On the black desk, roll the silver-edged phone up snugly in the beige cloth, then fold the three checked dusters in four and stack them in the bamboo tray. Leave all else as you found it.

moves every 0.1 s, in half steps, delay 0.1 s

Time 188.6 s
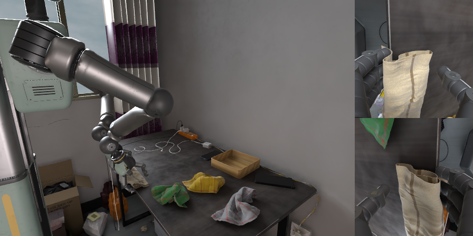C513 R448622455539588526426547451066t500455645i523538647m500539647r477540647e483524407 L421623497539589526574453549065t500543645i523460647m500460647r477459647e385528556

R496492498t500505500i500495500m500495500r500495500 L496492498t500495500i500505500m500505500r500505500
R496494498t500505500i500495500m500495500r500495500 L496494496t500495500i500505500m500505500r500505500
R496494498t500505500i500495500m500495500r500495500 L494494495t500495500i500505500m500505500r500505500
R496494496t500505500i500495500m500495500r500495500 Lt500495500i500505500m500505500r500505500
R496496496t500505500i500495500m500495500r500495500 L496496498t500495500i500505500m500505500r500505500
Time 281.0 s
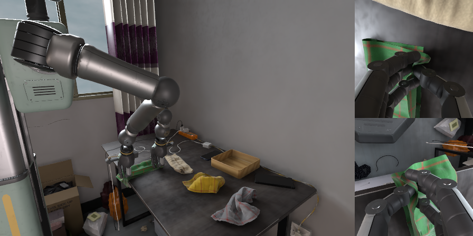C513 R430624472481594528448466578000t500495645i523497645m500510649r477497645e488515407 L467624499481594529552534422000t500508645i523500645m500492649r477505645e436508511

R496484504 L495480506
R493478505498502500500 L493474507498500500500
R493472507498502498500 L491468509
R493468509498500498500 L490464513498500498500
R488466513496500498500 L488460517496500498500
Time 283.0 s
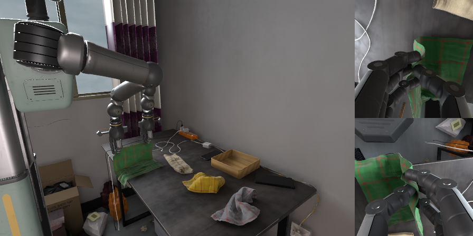C513 R414601497491599513446484583000t500495645i523497645m500510649r477497645e471502443 L449599525492599513554516418000t500508645i523500645m500492649r477505645e412484555

R493514505 L493514507
R496510502e495500506 L496510504
R498504500 L498504502
L498500500
R498498498
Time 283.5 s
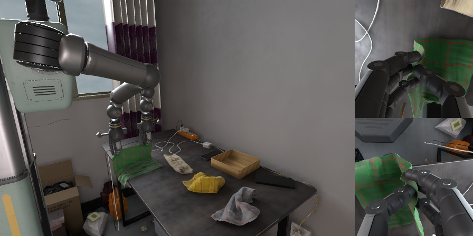C513 R413604499491599513446484583000t500495645i523497645m500510649r477497645e469503445 L448602527491599513554516417000t500508645i523500645m500492649r477505645e411486556

hold
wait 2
L500498496
R501498494
L500498496
hold
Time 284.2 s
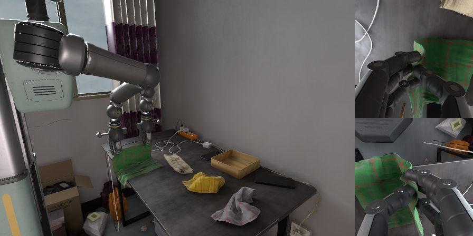C513 R413604498491599513446484583000t500495645i523497645m500510649r477497645e469503444 L448602527491599513554516417000t500508645i523500645m500492649r477505645e411486556

hold
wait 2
R501500494 L502500496
R503502490502500500500 L505502491502500500500
R506506485504500500500 L508504485504500502500
R508508481504500502500 L510506481504500502500
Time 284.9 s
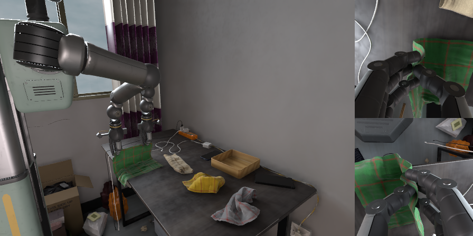C513 R414604497491599514446483583000t500495645i523497645m500510649r477497645e471503443 L449602526491599514554516418000t500508645i523500645m500492649r477505645e414487554

R513508477504500502500 L513510477504500502500
R513510473506500503500 L513512475506500503500
R515512472506500503500 L513514475508500503500
R515512474506500503500 L515514474506500503500
R513514471506500505500 L515514472506500505500
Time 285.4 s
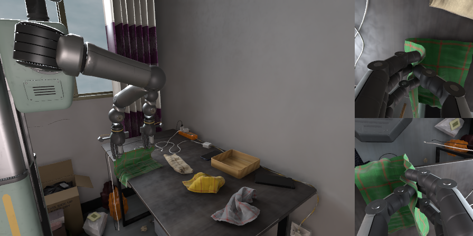C513 R418607491489598518446479582000t500495645i523497645m500510649r477497645e477506434 L453606520488598518554522418000t500508645i523500645m500492649r477505645e421491546

R513514473506500505500 L515514474506500503500
R515514474506500503500 L515516474506500503500
R515514474506500503500 L515516476506500503500
R513518473506500503500e520506462 L513518475506500503500
R513518475506500503500 L513520475506500503500
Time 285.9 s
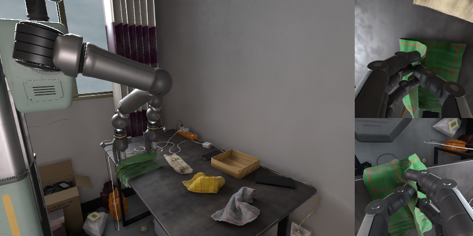C513 R422612485485596523447473580000t500495645i523497645m500510649r477497645e483508424 L457610513485596523553528420000t500508645i523500645m500492649r477505645e429496535

R513520477506500503500 L513522477506500503500
R510520479506500505500 L512522479506500503500
R512522479 L510524479
R512522481504500502500 L510522481504500500500
R510522483 L510522483
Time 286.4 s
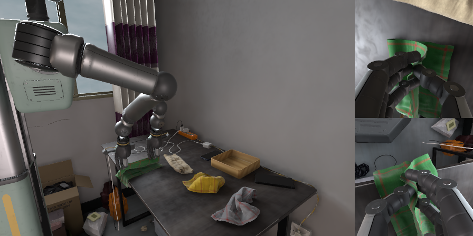C513 R426618479482595527448468579000t500495645i523497645m500510649r477497645e486512415 L461617507482595527552533421000t500508645i523500645m500492649r477505645e433502524

R508520483 L508524483502500502500
R506518487502500500500 L506520487
R505516489 L505516489
R503512492 L503512492
R501510494 L500510496
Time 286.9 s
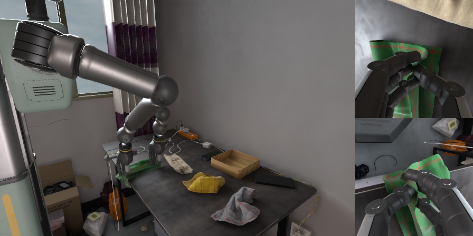C513 R428623475482594529448466578000t500495645i523497645m500510649r477497645e487515410 L463623504481594528552534422000t500508645i523500645m500492649r477505645e435507517

hold
hold
hold
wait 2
R498498502 L498498502
Re499496506
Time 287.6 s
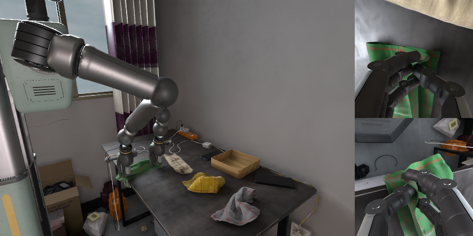C513 R428624475482594529448466578000t500495645i523497645m500510649r477497645e487515410 L463624504481594528552534422000t500508645i523500645m500492649r477505645e435507517

hold
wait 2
Rt500505497i500503500m500491496r500502500 Lt500495497i500497501m500509496r500496501
R498498498t500491499i500516502m500504498r500516502 L498496498t500508500i500485502m500495498r500483503
R498496498t500476500i500524502m500518498r500530502 Lt500522500i500474502m500482498r500474502
R500494498t500473500i500527501m500523498r500532501 L500496498t500526501i500471501m500478498r500472501
